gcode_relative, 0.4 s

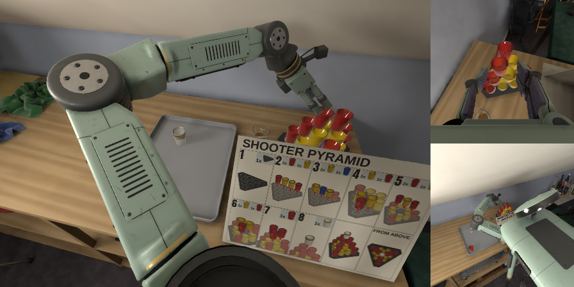R 765 -170 241, 22 -70 -68, -96 -29 0, 57. Base. Head 12 48. Camera 233 16 584, 66 14 -74, 21 -98 0

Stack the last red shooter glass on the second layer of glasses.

G91 G1 X-53.3 Y72.2 Z22.4 A6.9 B1.9 C-0.9 S57.0
